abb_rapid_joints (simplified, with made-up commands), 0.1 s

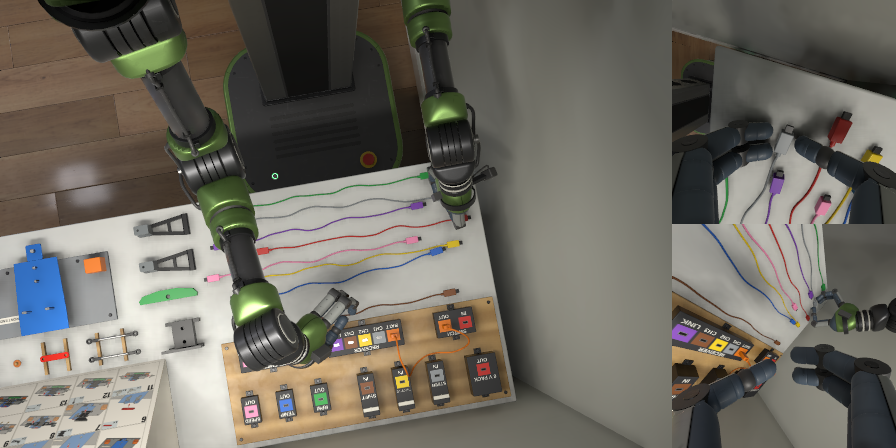R joints -11 17 104 15 -102 -119, 524 -6 155, -27 69 -68, -71 33 62, 14, tips 0 -16 130, 12 15 131, -12 15 130. L joints -2 -30 128 -9 -59 -166, 342 226 0, 0 0 -100, 98 17 0, 20, tips 0 19 129, 12 -19 131, -12 -18 130. Torso joints 634. Base. Camera 461 -22 1401, -7 2 -100, 18 98 0
T_ROB_R: MoveAbsJ [-10.6,17.2,103.5,15.4,-101.8,-119.0], v10, fine, tool0;
T_ROB_R: g_MoveTo 13.8;
T_ROB_R: Set_thumb [0.0,-16.1,129.5];
T_ROB_R: Set_index [11.5,14.7,130.6];
T_ROB_R: Set_middle [-11.5,14.8,130.4];
T_ROB_L: MoveAbsJ [-2.2,-29.6,128.0,-9.3,-59.4,-165.8], v10, fine, tool0;
T_ROB_L: g_MoveTo 20.1;
T_ROB_L: Set_thumb [0.0,18.8,128.5];
T_ROB_L: Set_index [11.5,-18.8,130.6];
T_ROB_L: Set_middle [-11.5,-17.9,130.5];
Set_torso [633.6];
Set_base [0.0,0.0,0.0];

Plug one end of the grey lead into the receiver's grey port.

T_ROB_R: g_MoveTo 13.9;
T_ROB_R: Set_thumb [0.0,-16.2,129.5];
T_ROB_R: Set_index [11.5,15.0,130.7];
T_ROB_R: Set_middle [-11.5,15.4,130.7];
T_ROB_L: MoveAbsJ [-2.1,-29.6,127.6,-9.1,-59.1,-166.0], v20, fine, tool0;
T_ROB_L: g_MoveTo 20.0;
T_ROB_L: Set_thumb [0.0,17.8,129.4];
T_ROB_L: Set_index [11.5,-16.8,130.6];
T_ROB_L: Set_middle [-11.5,-16.0,130.5];
Set_base [0.2,0.1,0.0];
